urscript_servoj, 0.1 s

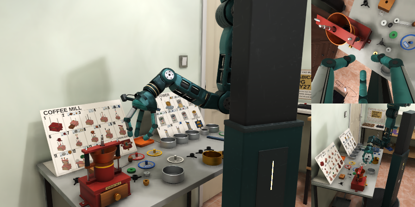R joints -80 -3 123 28 -69 152, 74 386 211, -11 29 -95, 34 -89 -31, 46, tips 0 -31 152, 27 16 152, -28 16 153. Torso joints 795. Base. Camera -766 576 481, 94 -29 -18, -30 -95 -2
servoj([-1.3989, -0.0528, 2.1522, 0.4863, -1.2015, 2.6503])
rq_move(175)
set_thumb([0.000, -0.031, 0.152])
set_index([0.027, 0.016, 0.152])
set_middle([-0.028, 0.016, 0.153])
set_torso([0.795])
set_base([0.000, 0.000, 0.0000])

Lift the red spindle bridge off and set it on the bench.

servoj([-1.4394, 0.1025, 2.1077, 0.4505, -1.2911, 2.7194])
set_index([0.028, 0.016, 0.153])
set_middle([-0.028, 0.016, 0.152])
set_base([0.000, 0.000, -0.0003])
